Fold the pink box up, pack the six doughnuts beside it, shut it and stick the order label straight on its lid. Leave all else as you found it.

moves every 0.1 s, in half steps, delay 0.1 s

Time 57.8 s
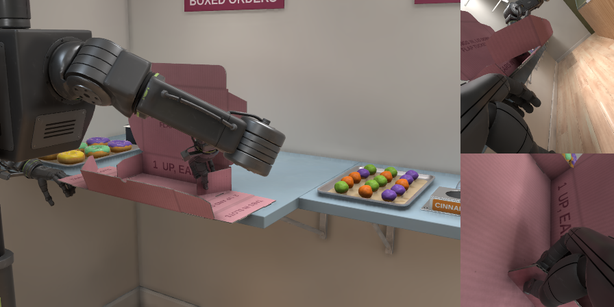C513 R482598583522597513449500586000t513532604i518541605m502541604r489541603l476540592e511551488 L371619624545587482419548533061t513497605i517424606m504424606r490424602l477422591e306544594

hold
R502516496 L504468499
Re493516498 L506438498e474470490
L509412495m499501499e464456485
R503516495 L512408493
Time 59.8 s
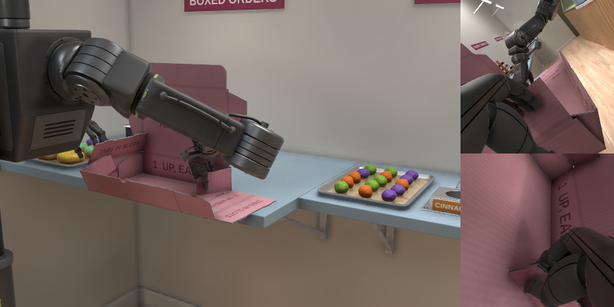C513 R482598583522597513449500586000t512532604i518541605m502541604r489541602l476540591e510553488 L402579603533593483418537543060t513497605i517427606m504423605r490424602l477422591e302533595

L533552486520522533500m500502500
L518542493516516523500i501495499
Li501495500
L502514499i500499500
Li500501501m499499502
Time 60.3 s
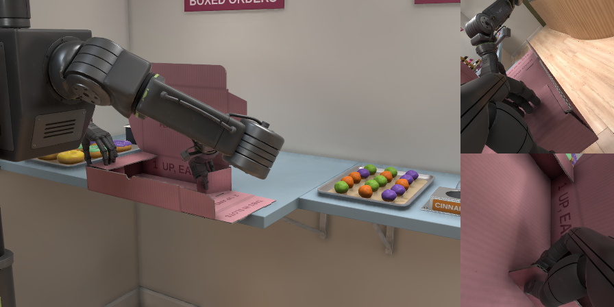C513 R482598583522597513449500586000t512532604i518541605m502541604r489541602l476540591e510552488 L408586601516598490419518556061t513497605i518422605m504425604r490424602l477422591e313539602

L500508500500500503500
L499506498
L497492500500498503500
L497480500500496503500m500498502
L500494500500498503500
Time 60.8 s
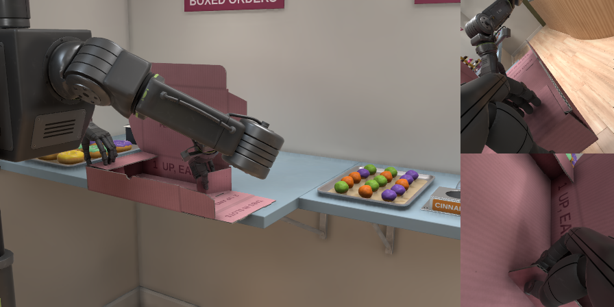C513 R482598583522597513449500586000t512532604i518541605m502541604r489541602l476540591e510553488 L407585601515598490419518556060t513497605i518424606m503425606r490424602l477422591e313539602

L502516499500502503500
L503524497
hold
hold
L500508497
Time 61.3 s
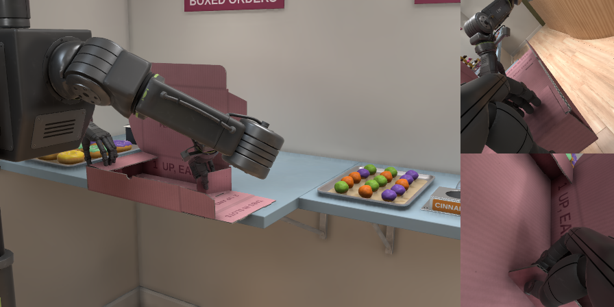C513 R482598583522597513449500586000t512532604i518541605m502541604r489541602l476540591e510552488 L408586601515598490419518556060t513497605i518424606m503425606r490424602l477422591e313540602

Lm500497501
L499510498m500497501
L498520501502500506500m500497500
L495530504504500507500
L496528501504500507500
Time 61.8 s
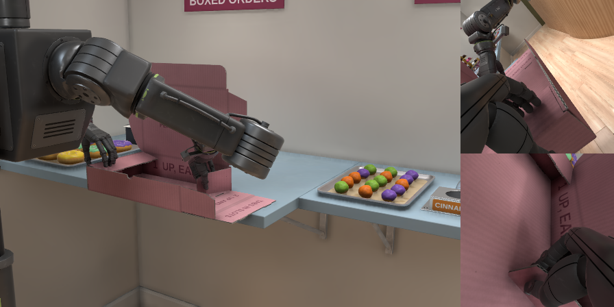C513 R482598583522597513449500586000t512532604i518541605m502541604r489541602l476540591e510552488 L407588601514599491419517556061t513497605i518424606m503423605r490424602l477422591e313540602

hold
Li499501500
Li499502499m500502500
hold
L500506500t500499500i500499500m500499500r500503500l500503501
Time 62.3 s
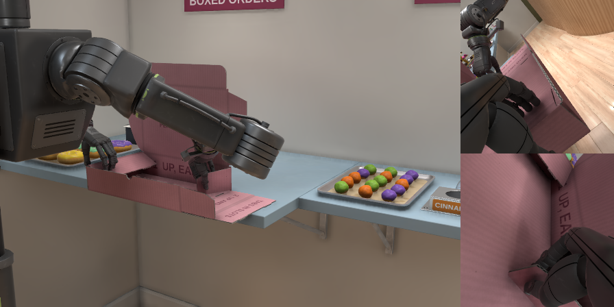C513 R482598583522597513449500586000t512532604i518541605m502541604r489541602l476540591e510552488 L407590602512599492419515556062t513497605i517424605m503422605r490424602l477422591e314541602

R502520496 L500510500503500503500t500493500m500499500r500508500l500508501
R502524496e491520495 L500514497t500499500i500503501m500501500r500505500l500505501
R502526496 L503518495504500505500t500494500i500508500m500504500r500501500
L505522496502500506500i500508500r500501500
L507526496504500507500i500507500r500501500
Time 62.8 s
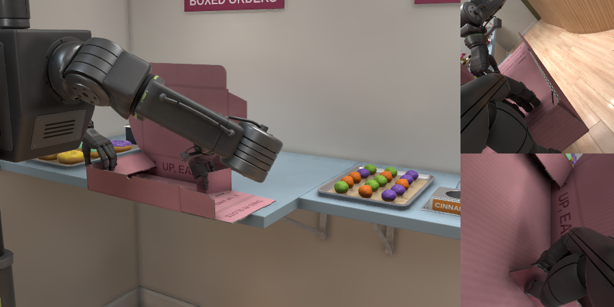C513 R482598583522597514449499586000t511531604i518541605m502541603r489541602l476540591e509554488 L408592601511599494418513556054t513492605i517427605m503424605r489428602l477428592e315542602

L509530498505500509500l500501500
L510532500506500511500t500499500r500501500
L510534500507500512500r500501500
L508530501506500511500
L506528501506500511500t500495499i500507500m500505500r500501500l500503500
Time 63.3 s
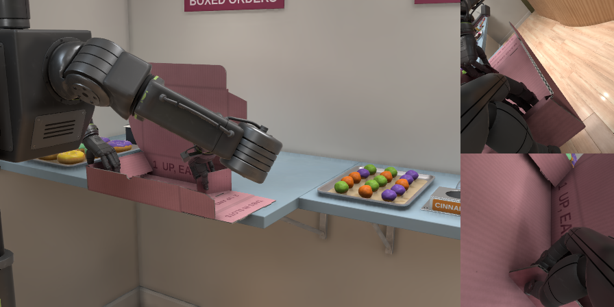C513 R482598583522597514449499586000t511531604i518541605m502541603r489540602l476540591e509554488 L409597601505600497418506557051t513490605i517428605m503425605r490429602l477429592e318544603

L503522500506500511500i500507500l500504500
L503516500508500509500t500495500i500507500m500505500r500501500l500504500
L500510500t500496500i500507500m500504500r500501500l500504500
Lt500496500i500507500m500504500l500504500
Lt500495499i500508499m500504499r500501500l500504500
